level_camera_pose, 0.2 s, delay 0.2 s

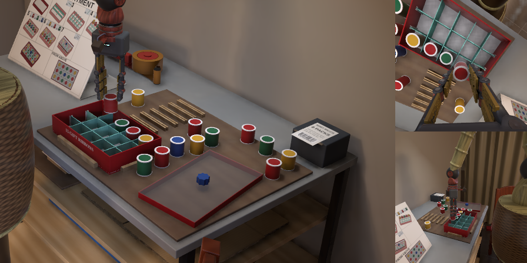R -191 784 1610, 0 100 0, -96 0 27, 39. Base. Camera 913, 3 49 87, 100 -7 0
R452696653500600500404500527039 B500500500

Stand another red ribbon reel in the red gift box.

R452708653500600500404500527030
